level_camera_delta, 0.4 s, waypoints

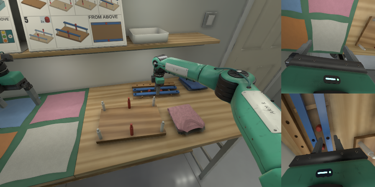R 112 486 653, -1 100 1, 11 1 -99, 39. L -455 308 336, 0 100 0, 99 0 12, 110. Base. Head -7 38. Camera 528, 0 61 79, 100 0 0

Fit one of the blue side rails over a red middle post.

R498518500500501500500 L500500500
